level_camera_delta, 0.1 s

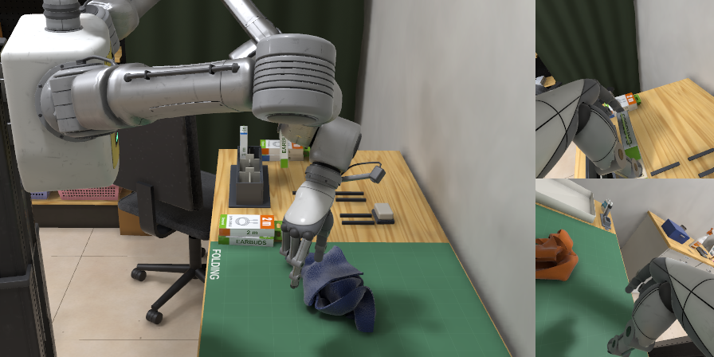R 86 622 948, -1 100 0, -54 -1 -84, 53, tips 11 4 134, 16 99 135, 7 47 80, -11 44 71. L 55 587 1637, 42 91 2, 5 -1 -100, 55, tips 11 -2 134, 16 -98 136, 7 -47 74, -11 -44 65. Base. Camera 1636, 1 43 90, 100 -2 0

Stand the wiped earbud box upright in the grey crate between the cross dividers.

R500500500t500500500i500499500m500500500r500500500 L468497526501496498485t499494500i500506500m500500499r500500501 B500500500
